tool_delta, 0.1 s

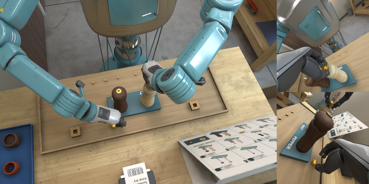R -72 747 211, 0 100 0, 99 0 -14, 31, tips 15 24 125, 23 70 125, 6 70 125. L 69 617 308, 0 100 0, 46 0 -89, 16, tips 15 -31 124, 24 -62 126, 6 -62 125. Base. Camera 819, 3 91 41, 100 -4 0

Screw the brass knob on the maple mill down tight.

R500500500500500500501t500500501i500500500m500499500 L500501500499500500485t500487496i499508498m500505498 B500500500
